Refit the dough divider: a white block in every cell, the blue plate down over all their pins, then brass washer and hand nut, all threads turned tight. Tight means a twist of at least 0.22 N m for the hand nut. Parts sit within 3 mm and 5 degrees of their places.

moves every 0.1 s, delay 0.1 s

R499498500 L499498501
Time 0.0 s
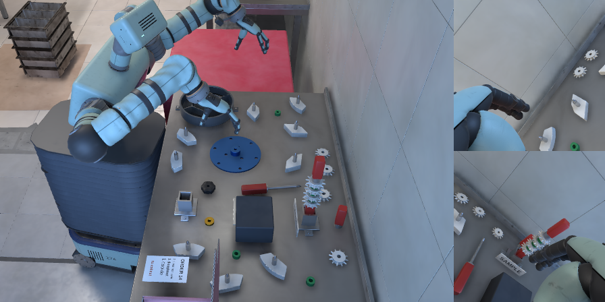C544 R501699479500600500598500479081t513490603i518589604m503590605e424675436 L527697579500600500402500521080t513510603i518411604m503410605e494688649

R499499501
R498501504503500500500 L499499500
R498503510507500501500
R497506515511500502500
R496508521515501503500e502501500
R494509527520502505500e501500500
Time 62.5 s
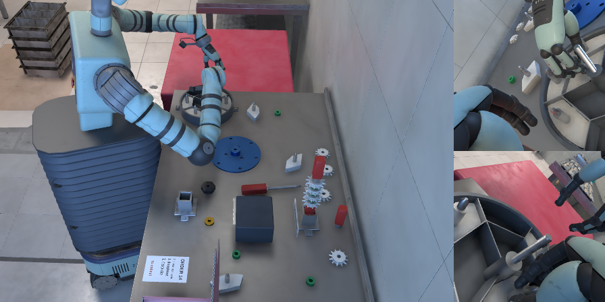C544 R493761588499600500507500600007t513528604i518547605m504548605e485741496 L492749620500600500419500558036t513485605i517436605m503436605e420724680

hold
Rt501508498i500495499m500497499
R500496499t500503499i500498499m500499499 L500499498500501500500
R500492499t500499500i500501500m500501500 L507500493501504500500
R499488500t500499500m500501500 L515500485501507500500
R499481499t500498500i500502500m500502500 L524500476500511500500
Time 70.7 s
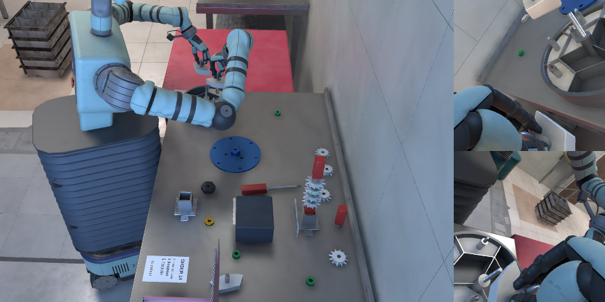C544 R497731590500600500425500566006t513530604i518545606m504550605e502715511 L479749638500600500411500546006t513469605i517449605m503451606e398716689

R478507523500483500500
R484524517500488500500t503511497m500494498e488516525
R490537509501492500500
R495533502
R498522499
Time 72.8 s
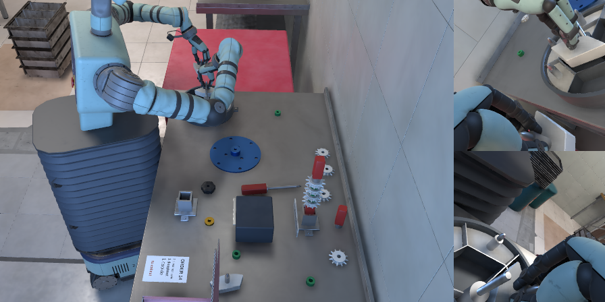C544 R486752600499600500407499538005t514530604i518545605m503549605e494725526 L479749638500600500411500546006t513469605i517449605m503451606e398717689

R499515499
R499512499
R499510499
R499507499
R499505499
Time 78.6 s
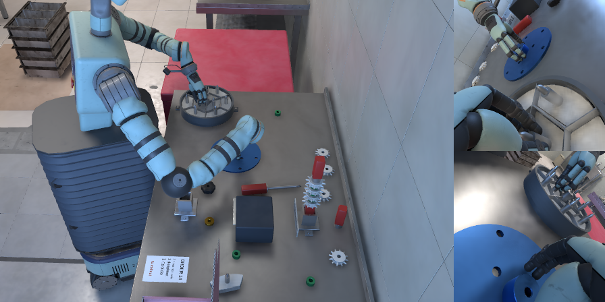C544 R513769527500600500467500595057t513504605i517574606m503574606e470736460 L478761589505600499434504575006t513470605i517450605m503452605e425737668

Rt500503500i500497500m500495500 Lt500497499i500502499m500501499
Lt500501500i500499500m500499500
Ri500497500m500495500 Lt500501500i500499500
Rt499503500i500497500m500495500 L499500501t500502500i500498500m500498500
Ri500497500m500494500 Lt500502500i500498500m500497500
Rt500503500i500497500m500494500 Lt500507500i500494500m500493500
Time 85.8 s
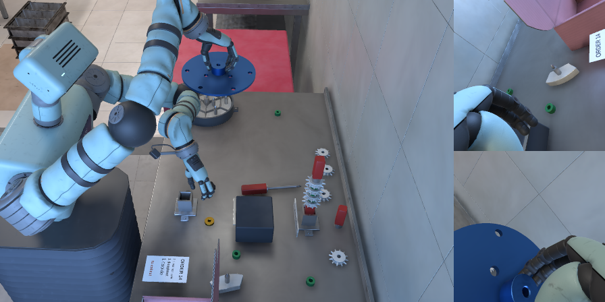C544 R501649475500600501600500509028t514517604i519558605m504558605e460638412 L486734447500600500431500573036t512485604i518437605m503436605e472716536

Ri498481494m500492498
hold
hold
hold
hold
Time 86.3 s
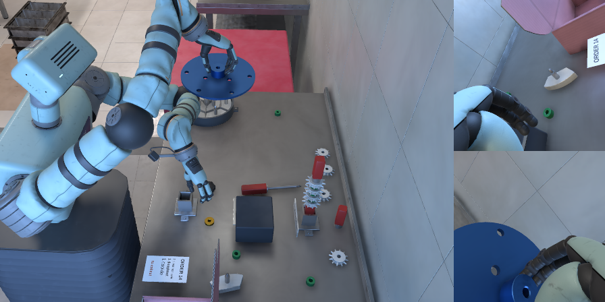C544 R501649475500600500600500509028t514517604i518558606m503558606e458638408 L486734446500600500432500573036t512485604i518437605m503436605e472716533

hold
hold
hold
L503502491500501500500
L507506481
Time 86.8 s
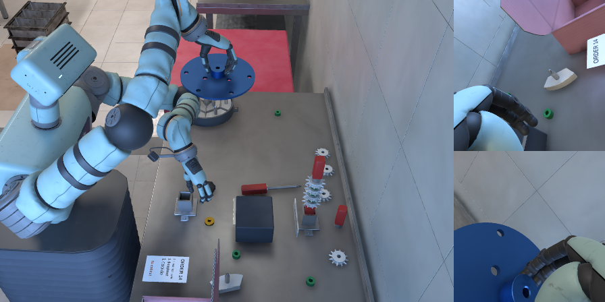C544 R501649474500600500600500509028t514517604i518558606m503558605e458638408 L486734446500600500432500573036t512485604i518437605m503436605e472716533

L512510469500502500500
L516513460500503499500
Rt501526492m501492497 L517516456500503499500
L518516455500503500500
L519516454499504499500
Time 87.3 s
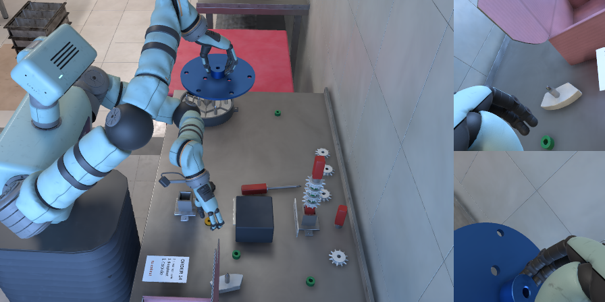C544 R501649474500600500600500509028t514517604i518558606m503558605e458638408 L495742426499600501436499576036t512485604i518437605m503436605e473720517

L519516454499504499500
L518515456499503499500
L516514460499503499500
L512511470
L507507480499501499500
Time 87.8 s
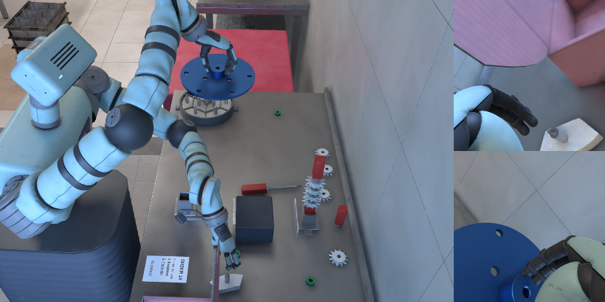C544 R501649474500600500600500509028t514517604i518558606m504558605e458638408 L505751403499600501441499580036t512485604i518437605m503436605e472719493

L503502490
hold
hold
hold
L499505500t500497500i500502500m501503500
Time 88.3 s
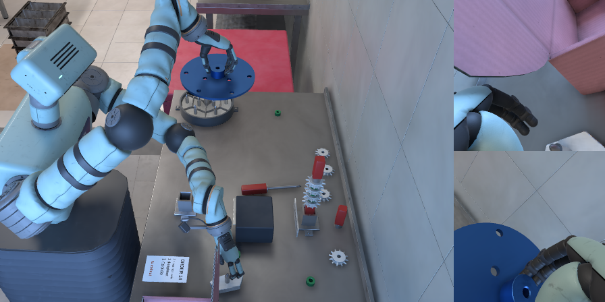C544 R501649474500600500600500509028t514517604i518558606m504558605e458638408 L507753399500600500441500581036t512485604i518437605m503436605e471718488

L499512499500500499500t500495500i500504500m501505500
L498516499i500504500m500505500
L498517500t500496500i500504500m500505500
L499513501t500496500i500504500m500505500
L499509501i500504500m500505500
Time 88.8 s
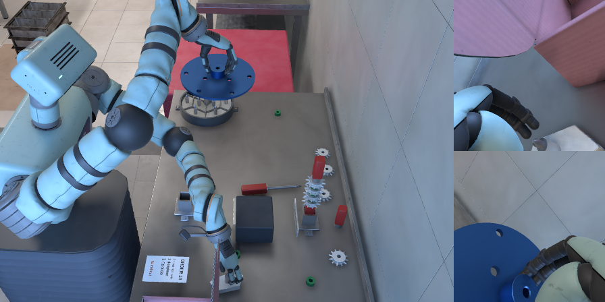C544 R501649474500600500600500509028t514517604i518558606m504558606e458638408 L507761399500600500441500581026t513480604i518441605m503442605e469721488

L498506500t500497500i500504500m500505500
L499504500t500496500i500504500m500505500
Li500504500m500505500
Lt500496500i500504500m500505500
L498498500t500496500i500504500m500505500
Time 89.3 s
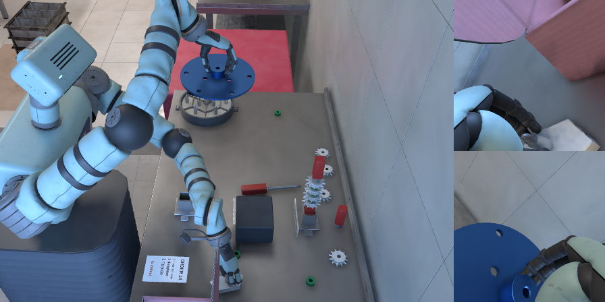C544 R501649474500600500600500509028t514517604i518558606m504558606e458638408 L507764399500600500441500581015t513476604i518447605m503449605e468723487

Lt500496500i500504500m500505500
Lt500496500i500504500m500506500
Lt500499500i501500500m500502500
Lt500495499i500502499m500501499
Lt501491497i500505498m500501498
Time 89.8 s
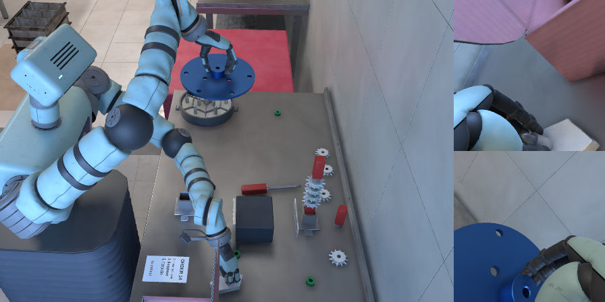C544 R501649474500600500600500509028t514517604i518558606m504558605e458638408 L507764399501600500441501581009t513474605i518450605m503454606e468723487

Lt501492497i499504498
Lt500492498i499506499m500504499
L498498500m500504499
hold
Li500505498
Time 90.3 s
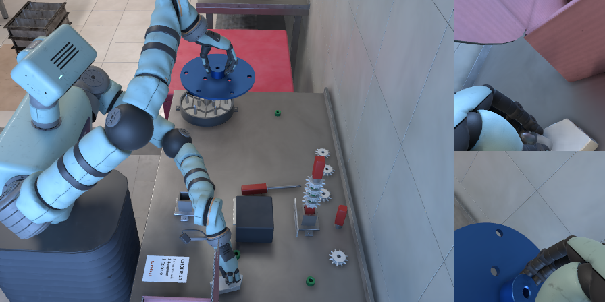C544 R501649474500600500600500509028t514517604i518558606m504558605e458638408 L507764399501600500441501581007t513472604i517451606m503455606e468723487

hold
L499493500
L499483500
L502475503t501491497
L506472509i499506498
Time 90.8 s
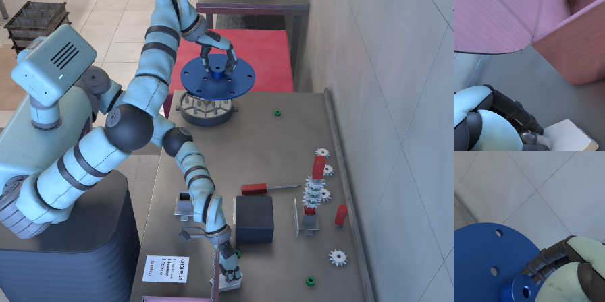C544 R501649474500600500600500509028t514517604i518558606m504558605e458638408 L507759399500600500441501581006t513472605i518451605m503455606e469722488

L512474516t501490497
L518477522t501489496i499507497m501503498
L517472521
L508458512
L500452514t501490497
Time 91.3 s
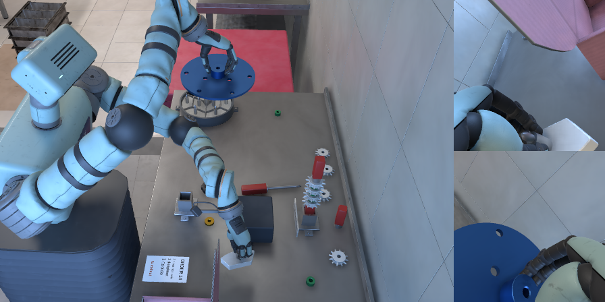C544 R501649474500600500600500509028t514517604i518558606m504558606e458638408 L515745408500600499441501581006t513471604i517451605m504455605e473716494

L494458526
L491470540501499500500
L490484549501498500500
L490494553500498501500
L489498554500498501500
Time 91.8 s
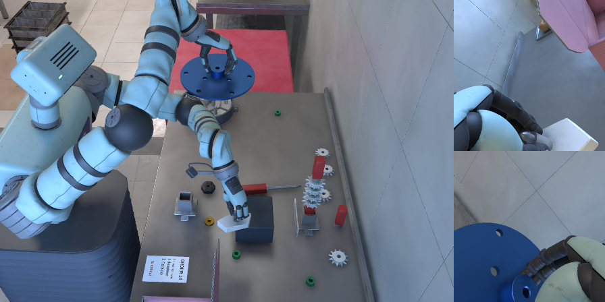C544 R501649474500600500600500509028t513517604i518558606m504558606e458638408 L511729427501600500440501580006t513472604i517451605m504455605e477710509

L488500554501498501500
Rt500526492 L488500554501498501500
L489499554501498501500
L489499553501498500500e479504546
L489500553501498500500
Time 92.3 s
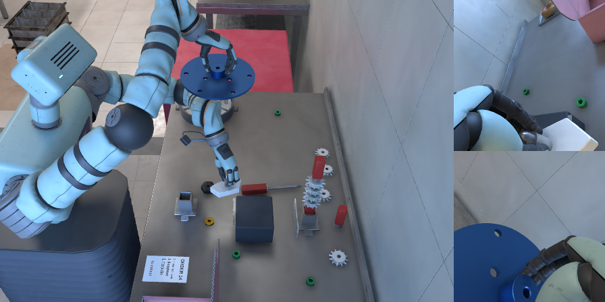C544 R501649474500600500600500509028t512517604i518558606m504558606e458638408 L506729457501600500437501577006t513472604i517451605m504455605e471712538

L489500553501498501500
L489500553500498501500
Rt504526492i499482493m500490496 L489500554500498501500
L489499554501498501500e462495539
L489499553501498501500e460495534
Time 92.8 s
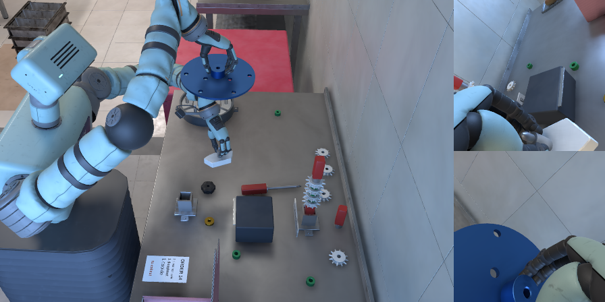C544 R501649475500600500600500509028t512517604i518558605m503558605e458638408 L500729487501600499434501575006t513472604i517451605m504455605e454711563

L489500553501498501500
L489499553501498500500t499490497
L489499553500498500500e455490524
L489499554500498500500e456493518
L489500554501497501500e460496513
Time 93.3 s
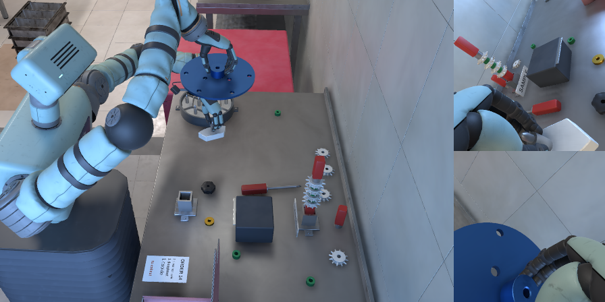C544 R501649474500600500600500509028t513517604i517558605m503558605e458638408 L494729517501600499431502573006t512472604i517451605m504455605e429706580

L489500554
L489500554501498500500
L489499554501497500500
L489499554e476509501
L489499554501498500500
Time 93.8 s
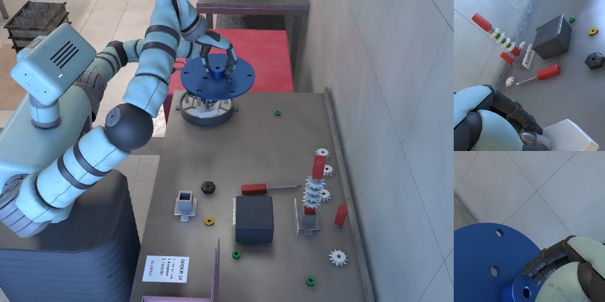C544 R501649474500600500600500509028t513517604i517558605m503558605e458638408 L489729546501600499429501570006t512472604i517451605m504455605e408706585

L489500554501497500500
L489500554
L488499554501498501500
L488499554501497501500t501489497i500507498
L489499554
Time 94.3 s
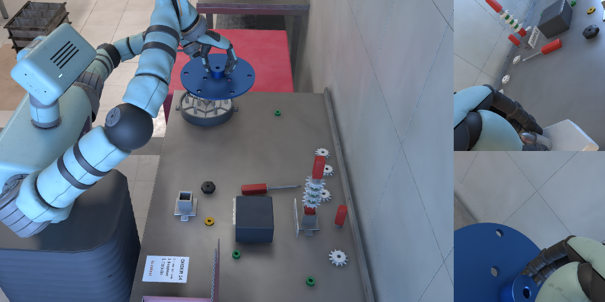C544 R501649474500600500600500509028t513517604i517558605m503558605e458638407 L483729576501600499426501568006t512472604i517451605m504455605e399709585

L489500554501498500500e506497501
L488505553501497500500e508500500
L489514551
L490525541501498501500
L493537525
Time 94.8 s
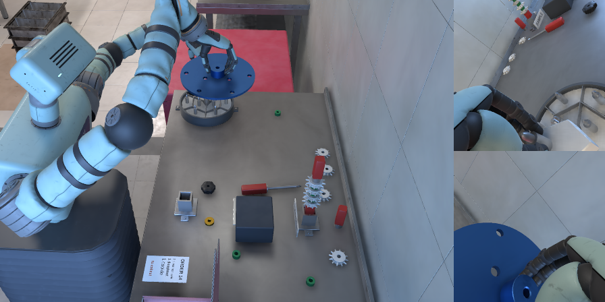C544 R501649474500600500600500509028t513517604i517558605m503558605e458638407 L478734605502600499424502565006t512471604i518451605m504454605e401708585

L496538512
L497529504501499500500
L497517500
hold
hold
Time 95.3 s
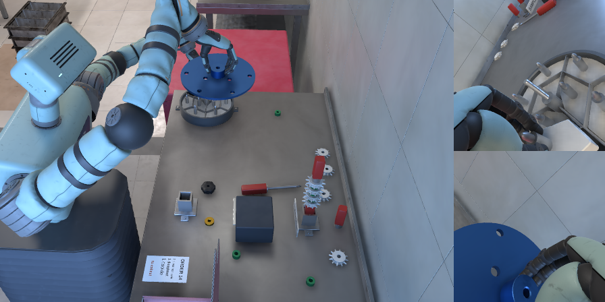C544 R501649474500600500600500509028t513517604i517558605m503558605e458638407 L477750610501600499423501564006t512471604i518451605m504454605e404715583

hold
L499498499
L499502499500499500500
L500507499499498500500
L500512500498498500500
L499515499t502490497
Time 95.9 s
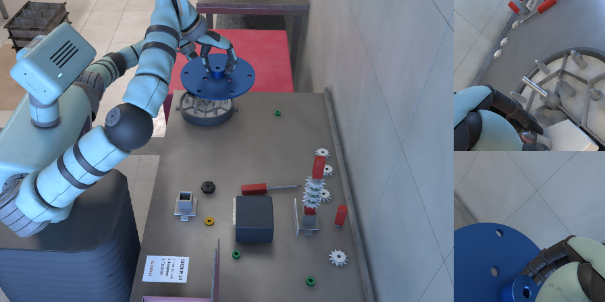C544 R501649474500600500600500509028t513517604i517558605m503558605e458638407 L477752610501600499422501563006t512471604i518451605m504454605e404716582

L498513499
L499511499
L499509499
L498506499
L498503499
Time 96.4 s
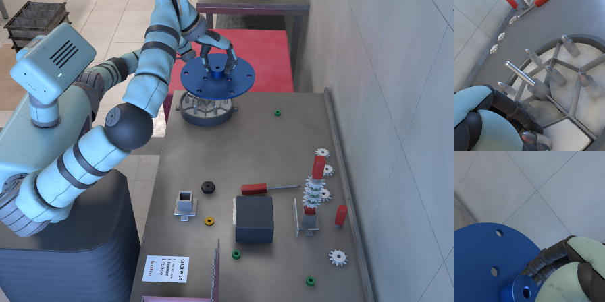C544 R501649474500600500600500509028t513517604i517558605m503558605e458638407 L478760610501600498422502562006t513472604i518451605m504455605e405720581

hold
hold
Lt501492497i500506498m500502499
L499496499t500497499i500502499m500501499
L499492499t500501500i500499500m500499500
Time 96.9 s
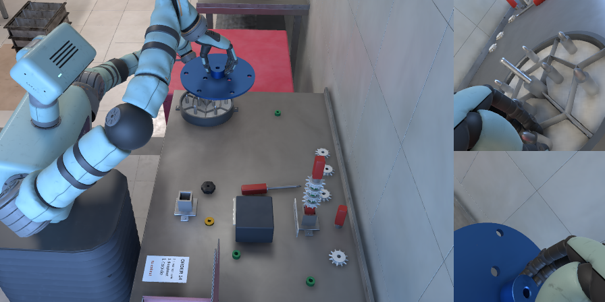C544 R501649474500600500600500509028t513517604i517558605m503558605e458638407 L477761610501600498422502562006t513472604i518451605m504454605e405721580

L499487498t500501500i500498500m500499500
L499480498t500502500i500498500m500498500
L498473499t500502500i500498500m500497500
L498464497t500506500i500495500m500492500
L499458493500501499500t500508500i500492500m500488500
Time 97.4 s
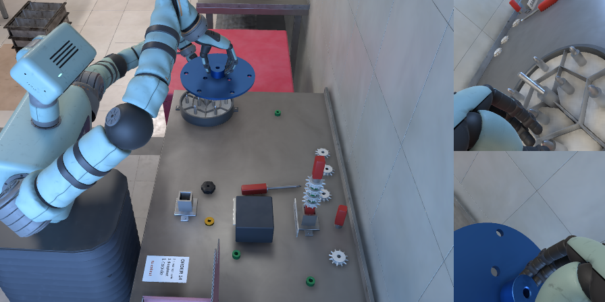C544 R501649474500600500600500509028t513517604i517558605m503558605e458638407 L477752610501600498422502562012t513474604i518448605m504451605e404717582

L501462479500505500500t500506500
L502471464500509500500
L503485453500511500500e496504499
L504497448500512500500e499509498
L504503448499513500500e501509497
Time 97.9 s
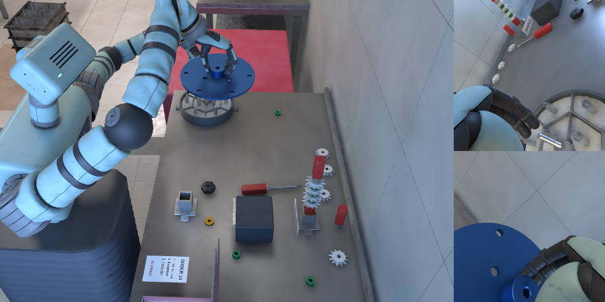C544 R501649474500600500600500509028t513517604i517558605m503558605e458638407 L479738593501600499431501572028t513481604i518440605m504440605e401711584

L503505448499513500500e504509497
L503505447499513500500e506509497
L503505446499513500500e510509497
L504504447499513499500e513509496
L504505447499512499500e516510495
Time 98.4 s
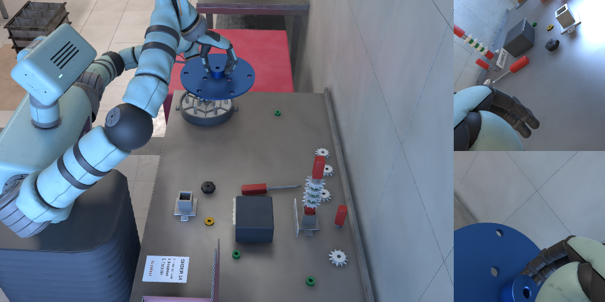C544 R501649474500600500600500509028t513517604i517558605m503558605e458638408 L482741564500600499451501587028t513481604i518440605m504440605e402715583

L504505447500512500500e520508495
L504505447500513500500e524508494
L504504447499513499500e526509492
L504505447499513499500e529511490
L504505446499513500500e532512487
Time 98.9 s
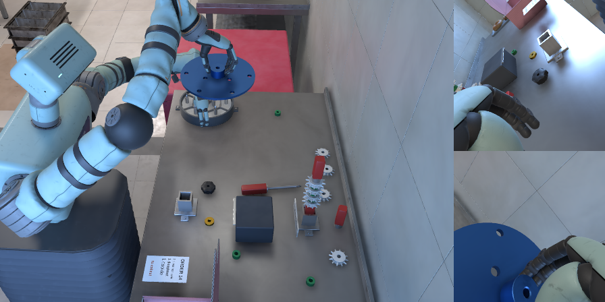C544 R501649474500600500600500509028t513517604i517558605m503558605e458638408 L485744536500600500472500596028t513481604i518440605m504440605e413719580

L504504446499512500500e534513484
L504504447499512499500e535513481
L504505447499513499500e537514477
L504504446500513499500e538514473
L505504446500512499500e537513469
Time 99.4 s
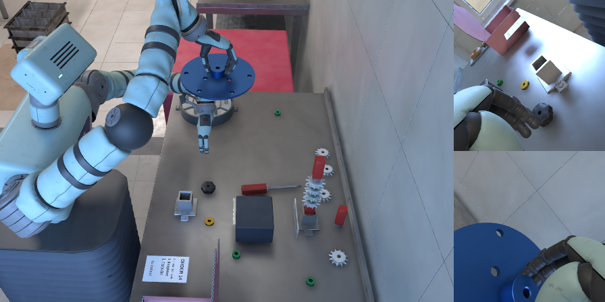C544 R501649474500600500600500509028t513517604i517558605m503558605e458638408 L488748507499600500496500600028t513481604i518440605m504440605e431725572

L504504446499512499500e536512466
L504504446499513500500e535511463
L504505446500513499500e534510459
L504505446500513499500e530508457
L504505447500513499500e527506455
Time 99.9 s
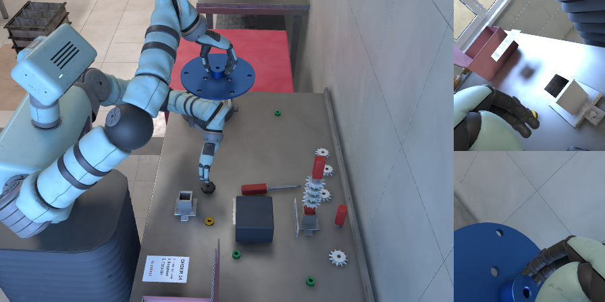C544 R501649474500600500600500509028t513517604i517558605m503558605e458638408 L490752478499600500520500598028t513481604i518440605m504440605e450731553

L503506447499512499500e524505454
L503510451499511499500e518506455
L503515458500510499500e512507459
L501517473500506499500e503508472
L500516488
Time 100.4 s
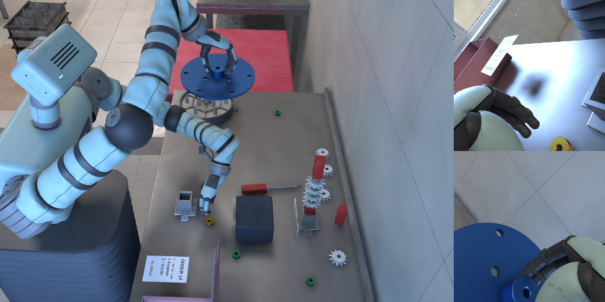C544 R501649474500600500600500509028t513517604i517558605m503558605e458638408 L493759454499600500540500592028t513481604i518440605m504440605e462734530

L499509497
hold
Rt501526492i499482494m501491497
hold
hold
hold
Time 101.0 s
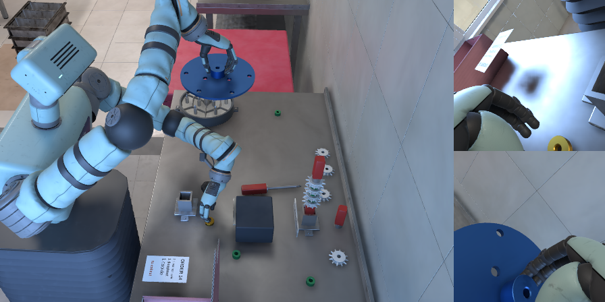C544 R501649474500600500600500509028t512517604i516558605m504558605e458638408 L493762452500600500540500592028t513481604i518440605m504440605e461736527

L499498499
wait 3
Lt500503501i499496501m500503498
Lt500512502i498486502m500514489
L499498499t500522500i496477500m501522474
Lt500525498i496477498m502520466
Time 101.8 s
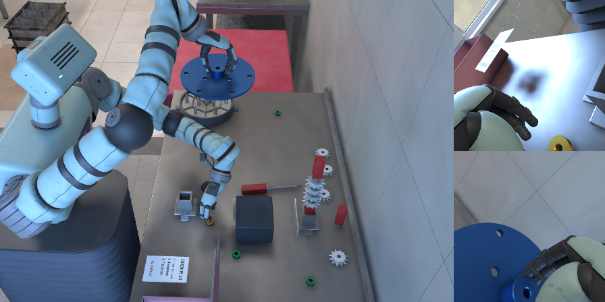C544 R501649474500600500600500509028t512517604i516558605m504558605e458638408 L493762452500600500540500592035t513488606i517432607m503449599e461736527

Lt500519497i496483497m501510472
Lm501502484
Lt500505499i499497499m500501493
Lm500500495
hold
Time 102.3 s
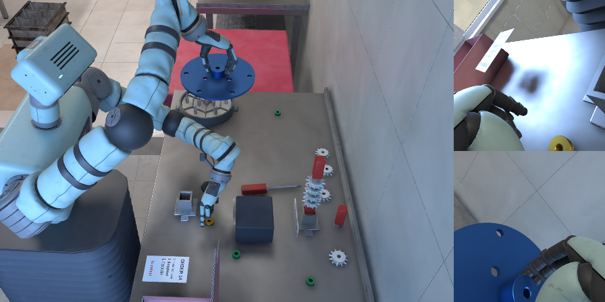C544 R501649474500600500600500509028t512517604i516558605m504558605e458638408 L493762452500600500540500592059t512510603i513412604m505464566e461736527

Lt500496501i500501500
L498501499500501500500t500491500i500507501
L498505500t500488496i500511497
L498507500t500487490i500514490
L498507499t500488487i500513487
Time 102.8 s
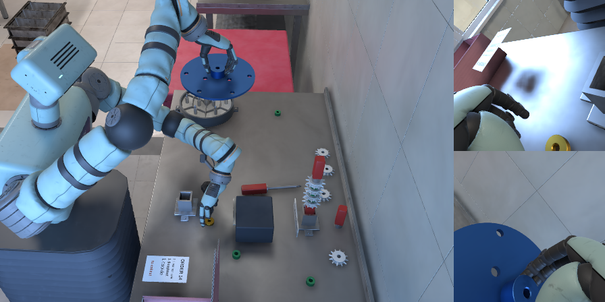C544 R501649474500600500600500509028t512517604i516558605m504558605e458638408 L493764452500600500541500591045t513500602i513421604m505464563e461737527

L498507499t500490490i500509490
L499508500t500497498i500501500m500500499
L499508500t500501499i500498499m500500499
L499507499t500501500i500498500
L499507499t500498499i500503498
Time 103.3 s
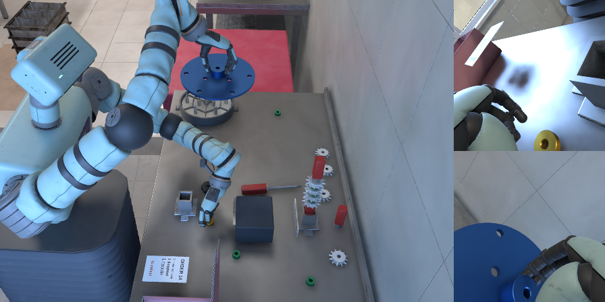C544 R501649474500600500600500509028t512517604i516558605m504558605e458638408 L493769452500600500541500591032t513491593i513430594m505464562e459739526

L499507500t500495499i501506498m500500498
L498507500t500494499i501507498m500500497
L498507499t500502500i500501499m500500499
L499506499t500501499m500500502
L499505499t500501499
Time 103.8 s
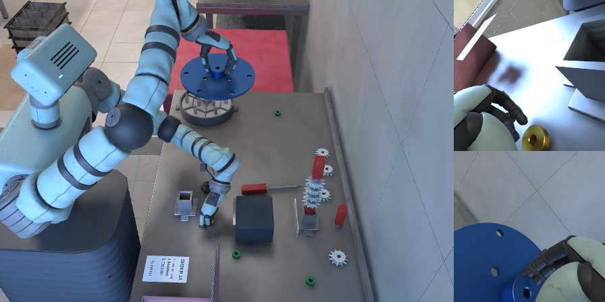C544 R501649474500600500600500509028t512517604i516558605m504558605e458638408 L493774452500600500541500591026t513488592i513435591m505464560e457741525

L499503500
L499501500
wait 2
Lt500496500i500504501
Lt501495500
Li501505500
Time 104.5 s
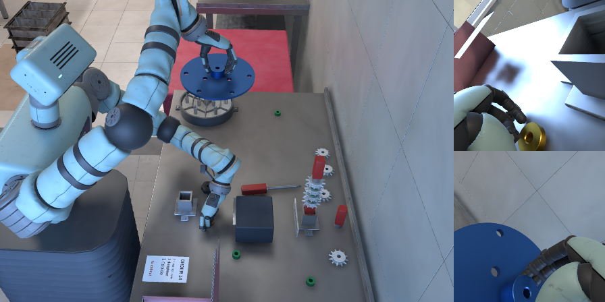C544 R501649474500600500600500509028t512517604i516558605m504558605e458638408 L493775452500600500541500591026t513488590i513434591m505464562e456742525

Li501505500
hold
Lt500499500i500504501
Lt499504500i500504501
Li500504501
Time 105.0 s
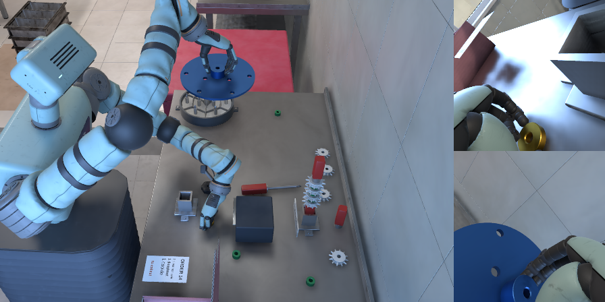C544 R501649474500600500600500509028t512517604i516558605m504558605e458638408 L493775452500600500541500591018t514483590i514440591m505464562e456742525

Li500504501
Li500504501
Li500504501
Lt500502500i500505500
hold
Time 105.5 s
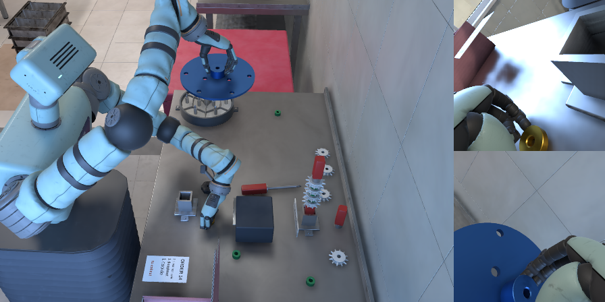C544 R501649474500600500600500509028t512517604i516558605m504558605e458638408 L493775452500600500541500591019t513487590i515445591m505464562e456742525

Lt500501500i500500501
Lt500498500i500501499m500500499
Lt501495500i501503499m500500497
Lt501494500i501505498
Lm500500497
